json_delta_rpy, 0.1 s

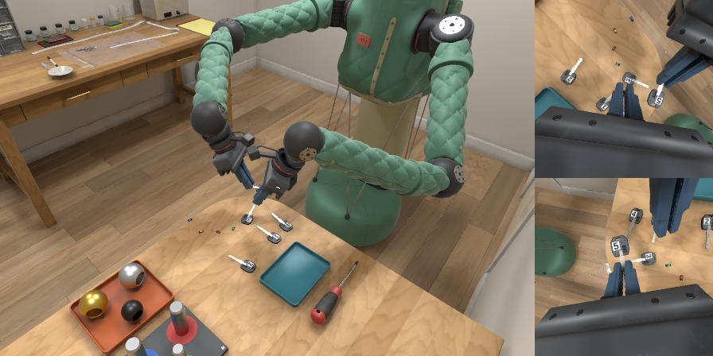R 934 127 88, -23 43 -87, 88 47 0, 6. L 970 202 106, 28 -37 -89, -80 -60 -1, 5. Camera 1428 660 726, -55 -52 -65, -70 71 3

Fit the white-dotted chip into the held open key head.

{"right": {"position": {"x": 0.0, "y": 0.2, "z": 0.0}, "grip": 0.00}, "left": {"position": {"x": -3.4, "y": -5.7, "z": -2.5}, "rotation": {"roll": -0.4, "pitch": -0.5, "yaw": -1.1}, "grip": 0.00}}
